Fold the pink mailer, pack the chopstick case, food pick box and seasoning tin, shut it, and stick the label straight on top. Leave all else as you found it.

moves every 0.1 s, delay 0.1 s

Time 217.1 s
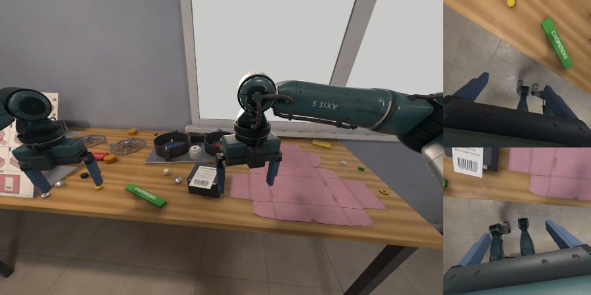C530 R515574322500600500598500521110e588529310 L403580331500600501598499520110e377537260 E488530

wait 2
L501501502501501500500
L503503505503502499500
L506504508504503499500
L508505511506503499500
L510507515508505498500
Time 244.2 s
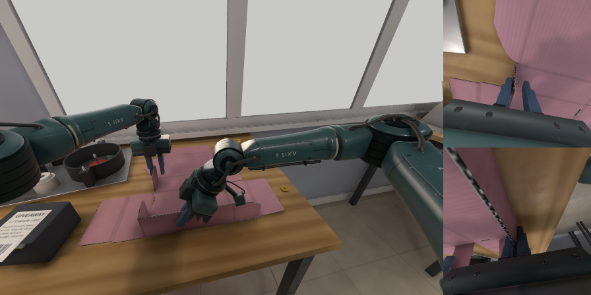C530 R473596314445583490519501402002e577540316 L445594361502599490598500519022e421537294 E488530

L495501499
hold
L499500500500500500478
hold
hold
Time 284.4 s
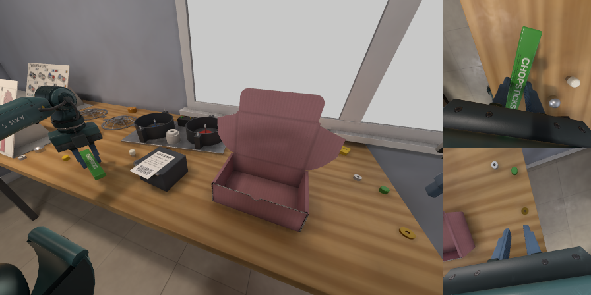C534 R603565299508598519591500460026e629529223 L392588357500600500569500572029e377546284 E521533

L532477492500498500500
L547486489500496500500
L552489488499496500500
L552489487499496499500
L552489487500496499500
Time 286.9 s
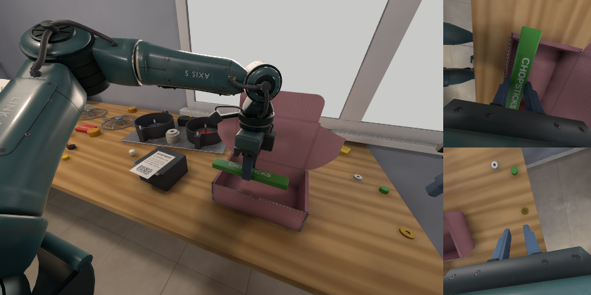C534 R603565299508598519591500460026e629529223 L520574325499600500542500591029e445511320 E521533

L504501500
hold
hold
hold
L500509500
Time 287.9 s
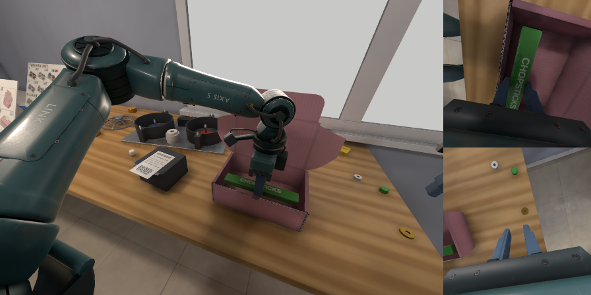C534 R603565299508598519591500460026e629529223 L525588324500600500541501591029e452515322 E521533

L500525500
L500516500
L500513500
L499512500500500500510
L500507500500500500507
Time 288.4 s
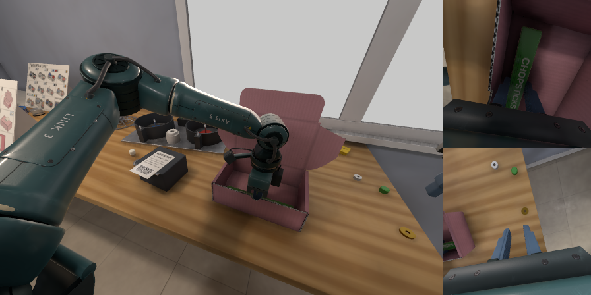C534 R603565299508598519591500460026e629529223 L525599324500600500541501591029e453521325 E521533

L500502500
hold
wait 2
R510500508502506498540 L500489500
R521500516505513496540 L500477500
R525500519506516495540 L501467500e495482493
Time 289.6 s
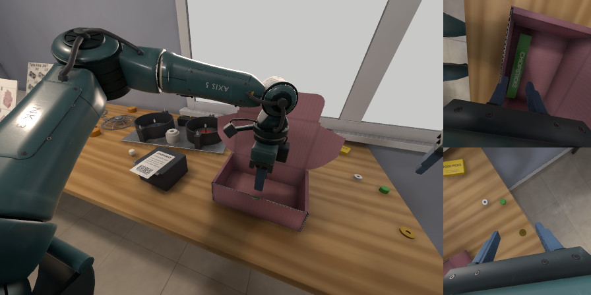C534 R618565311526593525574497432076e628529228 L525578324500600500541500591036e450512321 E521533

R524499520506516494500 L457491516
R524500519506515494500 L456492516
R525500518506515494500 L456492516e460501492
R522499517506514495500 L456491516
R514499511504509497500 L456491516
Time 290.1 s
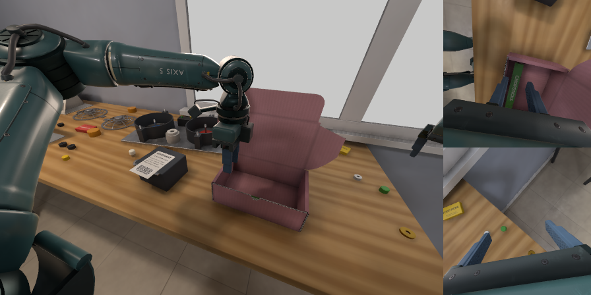C534 R632565320542588523551498414109e625527236 L504572332500600500541500591036e429512319 E521533

L457492517
L457492516
L457491516
R500500500 L456491516e471507486
L459492515e475506486
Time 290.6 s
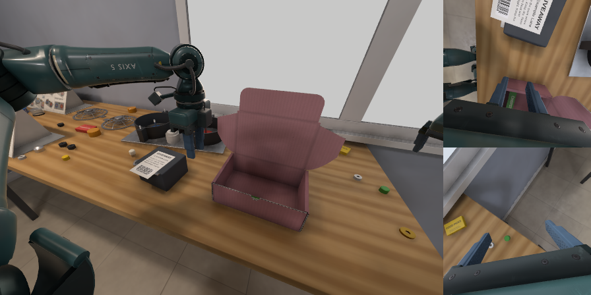C534 R635565323546586523544500410109e624527238 L480567341500600500541500591036e410517313 E521533

L475495509
L491499503
hold
hold
B500500501
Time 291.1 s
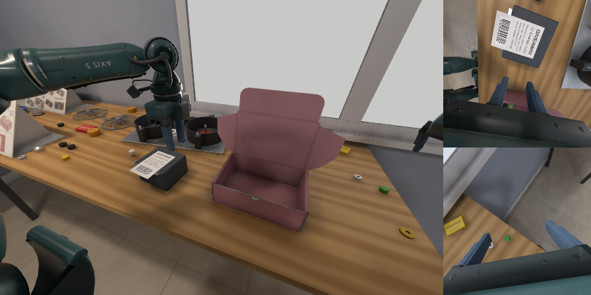C534 R635565323546586523544500410109e624527238 L469565345500600500541500591036e403519309 E521533

B503500510
B507499526
L500500501 B512499544
B515499557
B517500562
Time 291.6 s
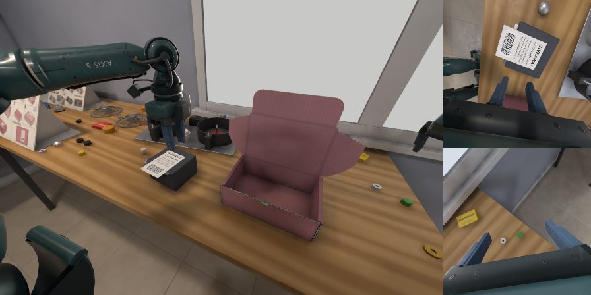C534 R635565323546586523544500410109e624527235 L469565345500600500541500591036e405519310 E521533

B516500560
B514499552
B510499538
B505499520
hold
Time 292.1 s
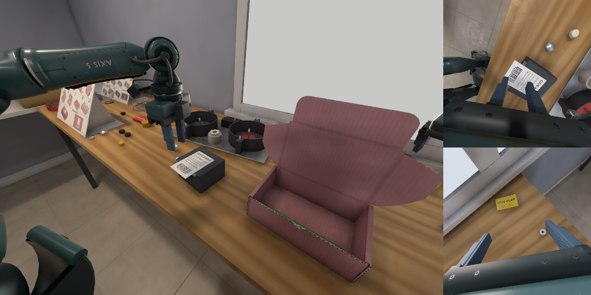C534 R635565323546586522544500410109e624527237 L469565345500600500541500591036e404519309 E521533

hold
hold
hold
R510511511
R521522521
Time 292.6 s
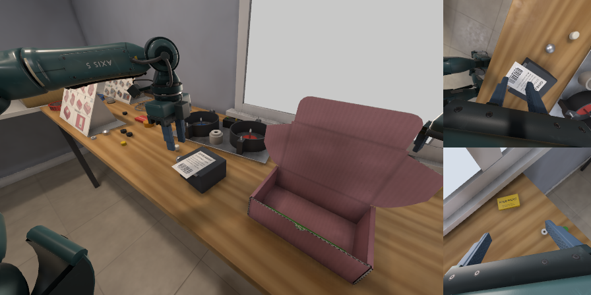C534 R636565324546586523544500410109e624527238 L469565345500600500541500591036e404519309 E521533

R526528526
R526527526
R525526526
R524526525
R521527519
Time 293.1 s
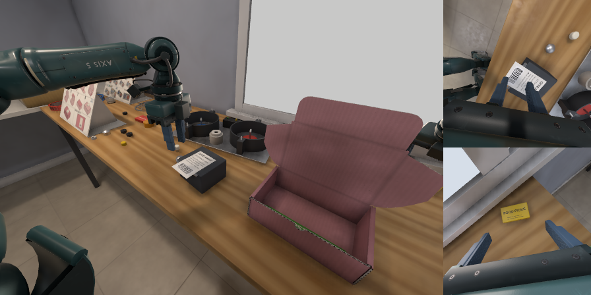C534 R649580337546586522544500410109e620533249 L469565345500600500541500591036e404519309 E521533

R517526512
R510517506
R503506502
hold
hold
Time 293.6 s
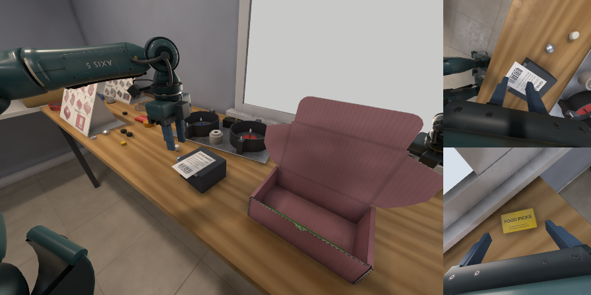C534 R655589341546586522544500410109e617539256 L469565345500600500541500591036e404519309 E521533

R507514502
R514527504
R513527504
R509517504
R507512504
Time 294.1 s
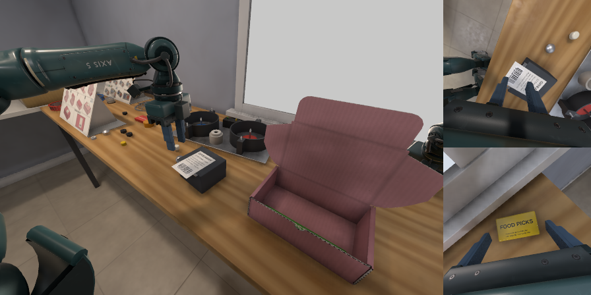C534 R660598342546586522544500410109e615543258 L469565345500600500541500591036e403519309 E521533

R506512504
R504508502
hold
hold
hold
R500499500500500500460
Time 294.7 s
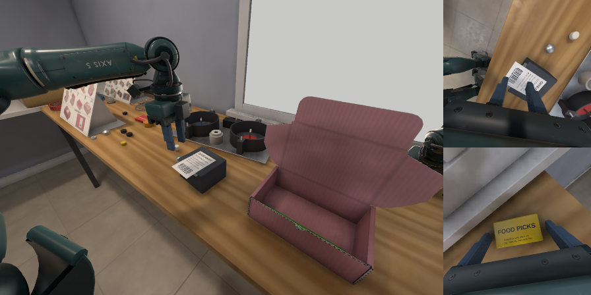C534 R662602344546586522544500410109e613546261 L469565345500600500541500591036e404519309 E521533

R500500500500500500460
R500500500500500500460
R500500500500500500460
R500500500500500500460
R500501500500500500490
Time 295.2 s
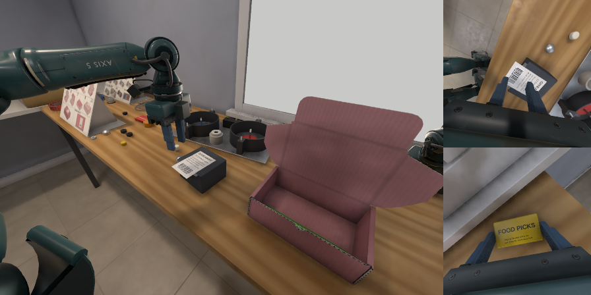C534 R662601344546586522544500410088e613546261 L469565345500600500541500591036e404519309 E521533

R498499497500500500490 L497500501501499503540
R493497492500500500490 L491500503504498509540
R489491489500500500490 L486500504505497513540
R487484487 L484500505506497514534
R486476488 L484500506506497515500
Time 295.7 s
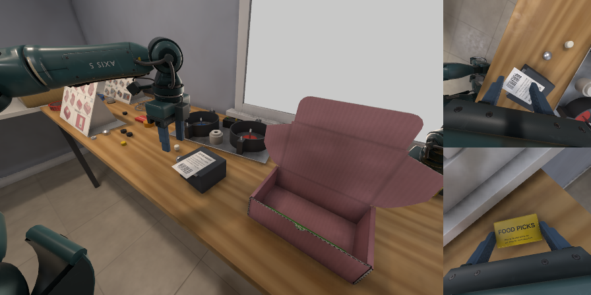C534 R659600341546586522544500410087e617544256 L466565346489599504538500592056e405517309 E521533

R485469488 L485500505506497515500
R485465488 L488500504504497511500
R485462488 L494500502502498506500
R486467479
R491477463
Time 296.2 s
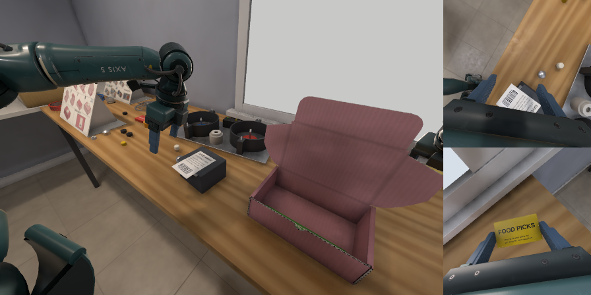C534 R651583335546586523544500410087e621536248 L459565348468594511533500594081e409514310 E521533

R495485451
R496487447
R495487447e512497452
R496487447
R496487447
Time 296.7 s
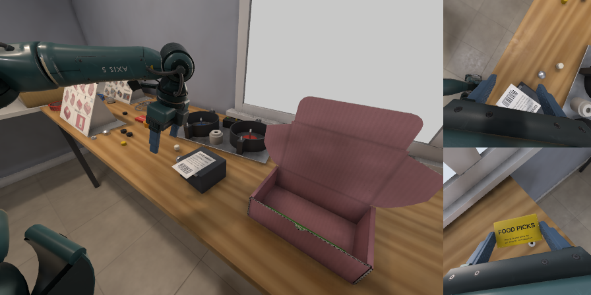C534 R647573311547585523544500410087e629533224 L459565348468594511533500594081e409514311 E521533

R495487447
R493488447
R491489448
R487492449
R480497451
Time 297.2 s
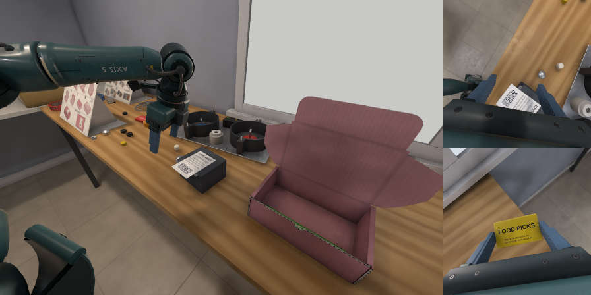C534 R643566283547585523544500410087e631539200 L459565348468594511533500594081e409514311 E521533

R481500462
R491500481
R498500496
hold
hold
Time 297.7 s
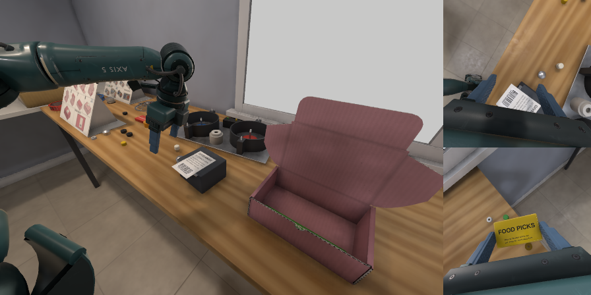C534 R636565267547586523544500410087e628544188 L459565348468594511533500594081e409514311 E521533

hold
B500503499
B501507497
B502511495
B502514494
B502517493
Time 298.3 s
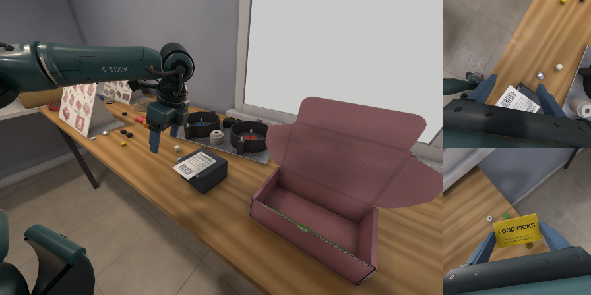C534 R636565268546586523544500410087e628544188 L459565348468594511533500594081e409514311 E521533

R500500500 B503520492
B504523491
B504526490
B505529488
B505531487
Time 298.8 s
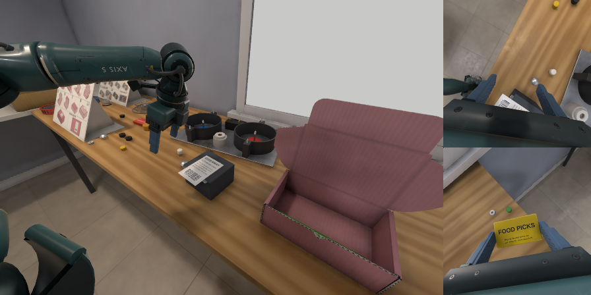C534 R636565268546586523544500410087e628544188 L459565348468594511533500594081e409514311 E521533

B505533486
B506535486
B506537485
B506538485
B506539484
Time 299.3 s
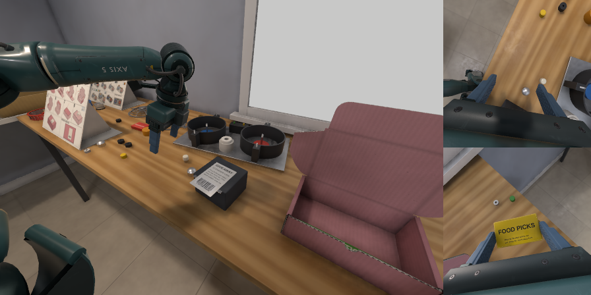C534 R636565268546586523544500410087e628544188 L459565348468594511533500594081e409514311 E521533

B507539484
B507539484
B506539484
B506540484
B506539484
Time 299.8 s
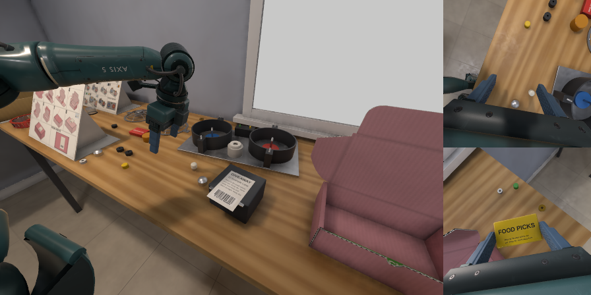C534 R636565268546586523544500410087e628544188 L459565348468594511533500594081e409514311 E521533

B506538485
B506536486
B506534486
B505532486
B505530487
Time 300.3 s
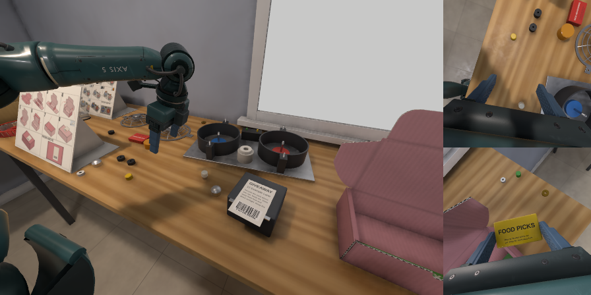C534 R636565268547586523544500410087e629544188 L459565348468594511533500594081e409514311 E521533

B504528489
L500500500 B504526490
B503523491
B503519492
B503516494
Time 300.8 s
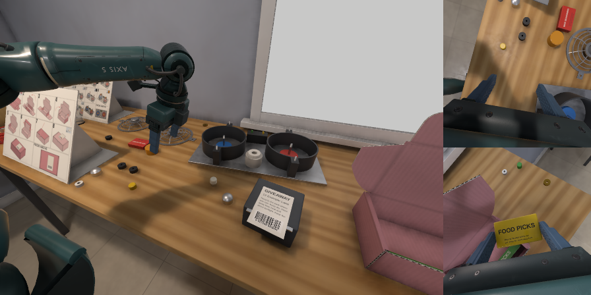C534 R636565268547586522544500410087e629544188 L459565348468594511533500594081e409514311 E521533

B502513495
B501510496
B501506497
hold
hold
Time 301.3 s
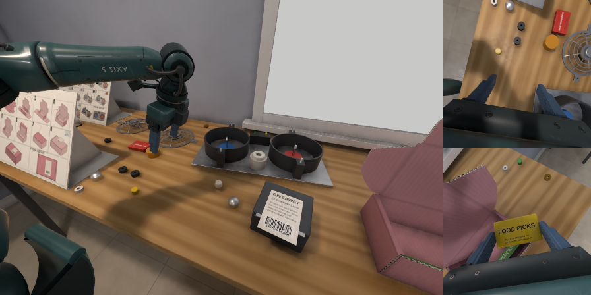C534 R636565268547586522544500410087e629544188 L459565348468594511533500594081e409514311 E521533

hold
hold
hold
L487505516
L474510531500499500500
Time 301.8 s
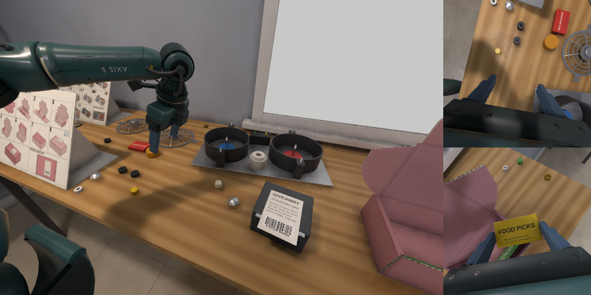C534 R636565268546586523544500410087e628544188 L459565349468594512534500594081e409514311 E521533

L467514538
L468514538
L468513538
L468512538501499500500e500506503
L467512538
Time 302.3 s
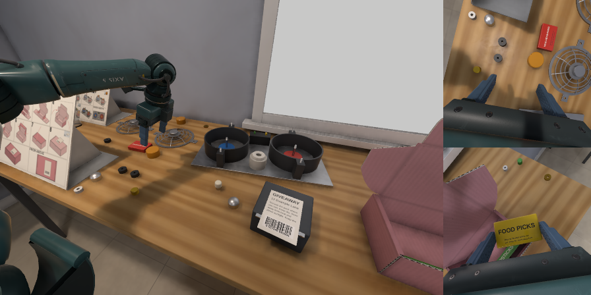C534 R636565268546586523544500410087e628544188 L443572369468594510532500595081e405521311 E521533

L468512539
L468513538500499501500
L468512538
L468512539
L470514536501500500500
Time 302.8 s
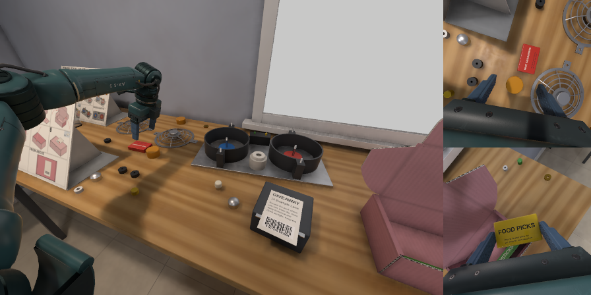C534 R636565268546586523544500410087e628544188 L425578389467594509530501595081e409525316 E521533

L477521524
L486525511
L493518504
hold
hold
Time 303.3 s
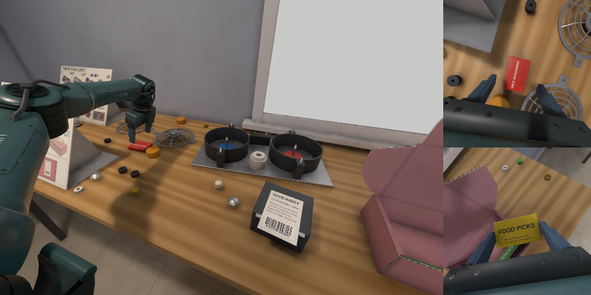C534 R636565268546586522544500410087e628544188 L417588398467594510530500595081e415531320 E521533

hold
hold
L495514501500501500500
L490527502500502500500
L490528502
L494519502
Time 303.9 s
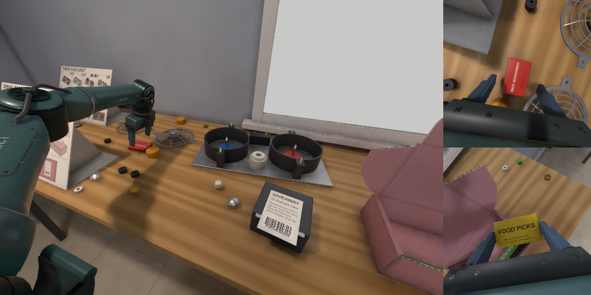C534 R636565268546586523544500410087e628544188 L415593399467594511531500595081e414534320 E521533

L495514502
L495513501
L497508501
L499503500
hold
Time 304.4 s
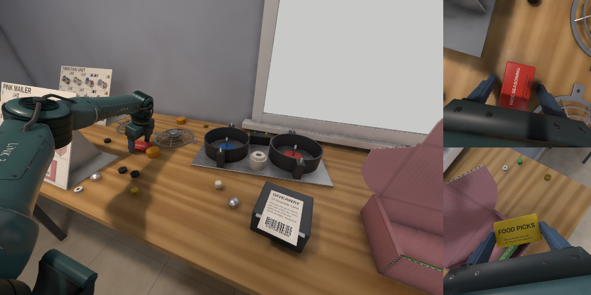C534 R636565268546586522544500410087e628544188 L412601400467594511532500595081e414538321 E521533

hold
L500500500500500500460
L500500500500500500460
L500500500500500500460
L500500500500500500460
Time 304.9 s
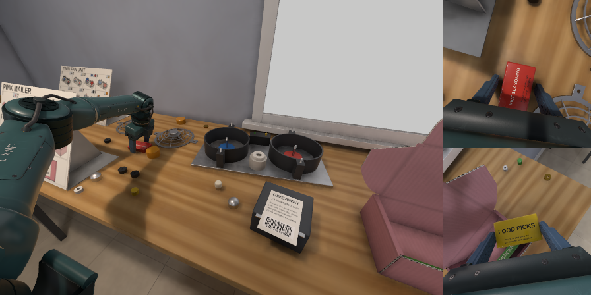C534 R636565268546586522544500410087e628544188 L412601400467594511532500595067e414538321 E521533

L500500500500500500460
L500500500500500500460
R497500502500499500500 L500498500500500500490
R483500512500494500500 L500489500500500500490
R468500522500489500500 L501477500500500500490
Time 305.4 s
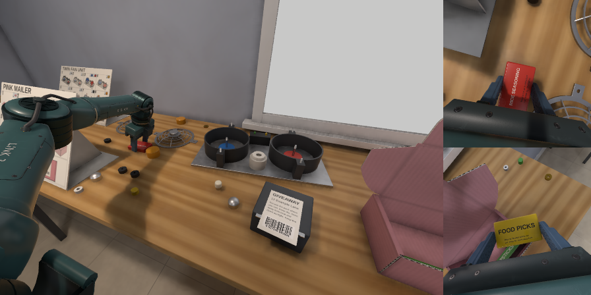C534 R635565268546586523545500411087e628544188 L412600399467594511532500595054e414538321 E521533

R461500527500486500500 L503469498
R460500528500485500500 L507465495e499481496
R460500528500485500500 L510460493
R460500527500486501500 L515459490500501500500
R460500527500486501500e500485531 L524471484500508500500
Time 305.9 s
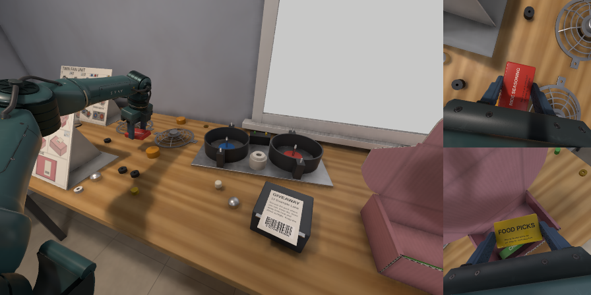C534 R615565283539586534566499425087e631538201 L415582397468594511532500595054e413530319 E521533

R460500528500486500500e498483533 L533485479499515500500
R460500528500486500500e496484534 L538491476499519500500
R460500528500486500500e495487535 L539492476499519500500
R460500527501485500500e492488535 L539491476500520499500
R460500528501485501500 L539491476499520499500
